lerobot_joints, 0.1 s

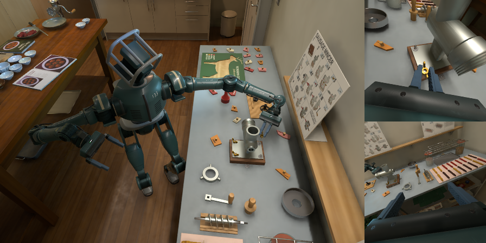R joints 97 86 -64 123 -67 51 -2, 432 -240 339, 66 64 -40, 70 -72 0, 110. L joints 80 72 -85 40 -35 90 -97, 485 543 95, 37 -71 -60, -89 -46 0, 16. Torso joints 311. Base. Camera 1069 -193 1118, -63 27 -73, 44 90 -5
{"right_j1.pos": 97.2, "right_j2.pos": 86.0, "right_j3.pos": -63.8, "right_j4.pos": 123.4, "right_j5.pos": -67.5, "right_j6.pos": 50.8, "right_j7.pos": -1.9, "right_grip.pos": 100, "left_j1.pos": 79.8, "left_j2.pos": 71.6, "left_j3.pos": -85.0, "left_j4.pos": 40.0, "left_j5.pos": -35.3, "left_j6.pos": 90.3, "left_j7.pos": -97.2, "left_grip.pos": 14, "t1.pos": 311.4, "forward.pos": 0.0, "left.pos": 0.0, "turn_left.pos": 0.0}

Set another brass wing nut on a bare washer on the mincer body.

{"right_j1.pos": 97.2, "right_j2.pos": 86.0, "right_j3.pos": -63.8, "right_j4.pos": 123.4, "right_j5.pos": -67.4, "right_j6.pos": 50.8, "right_j7.pos": -1.9, "right_grip.pos": 100, "left_j1.pos": 79.1, "left_j2.pos": 72.0, "left_j3.pos": -85.0, "left_j4.pos": 44.0, "left_j5.pos": -35.4, "left_j6.pos": 87.2, "left_j7.pos": -95.2, "left_grip.pos": 9, "t1.pos": 311.4, "forward.pos": -0.1, "left.pos": 0.1, "turn_left.pos": 0.0}
